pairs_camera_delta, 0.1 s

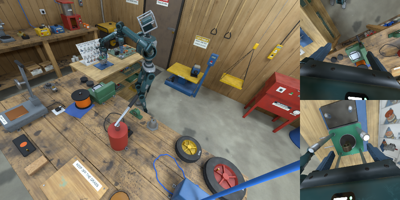R -671 -639 1823, -11 71 70, -81 -47 35, 100. L -288 -502 1240, -12 71 69, 26 70 -67, 110. Base. Camera 1887, 12 -71 -69

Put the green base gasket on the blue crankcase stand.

R: position x=+5 y=-25 z=-23 rotation rx=-0.1 ry=-0.1 rz=+0.1 | L: position x=+0 y=+0 z=+0 | base forward=+0 left=+0 turn_left=+0.0
